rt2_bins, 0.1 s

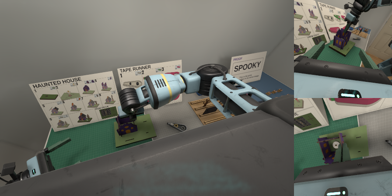R 402 -27 125, 26 0 -96, -1 -100 0, 2. L 286 238 160, 45 -88 -14, -89 -46 -1, 109. Base. Camera 97 -22 623, 62 -18 -76, -28 -96 0

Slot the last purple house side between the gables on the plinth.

0 128 127 122 128 128 128 255 128 128 128 128 128 128 1 128 128 128
